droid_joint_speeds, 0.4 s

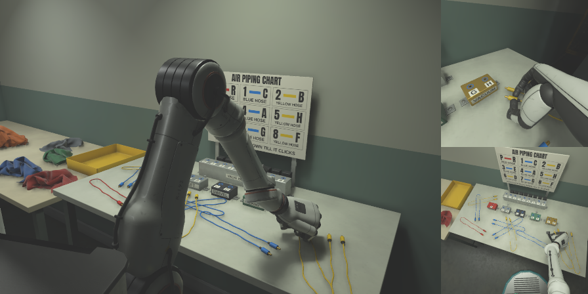R joints 22 17 125 -117 23 168, 630 -271 19, 51 6 -86, 16 -99 3, 0, tips 25 51 154, 26 78 156, 9 63 89, -14 59 80, -31 59 73. Torso joints 471. Base. Camera -350 -231 596, 93 21 -30, 23 -97 1

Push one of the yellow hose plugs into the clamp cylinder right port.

[-0.13, -0.09, -0.07, 0.01, 0.11, -0.66, 1.00, -0.001, -0.011, 0.006, -0.001, 0.010, 0.007, 0.000, 0.000, 0.000, -0.002, 0.004, -0.001, -0.001, 0.002, -0.003, 0.000, 0.000, 0.000, 0.000]
